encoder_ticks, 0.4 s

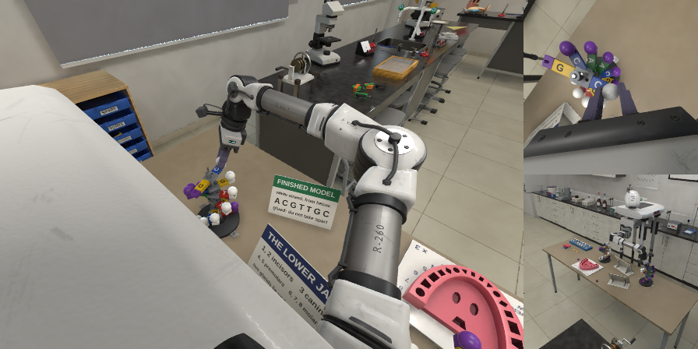R joints -13 103 -93 80 -59 78 -54, 530 516 220, -30 19 -93, 58 82 -2, 27. Torso joints 683. Base. Head 44 43. Camera 230 57 660, 53 51 -68, 69 -72 0
1904,3223,989,2955,1375,2932,1429,27,683,0,0,2048,2547,2537

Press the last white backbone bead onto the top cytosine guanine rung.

1904,3218,985,2958,1371,2927,1428,37,683,0,0,2048,2546,2537
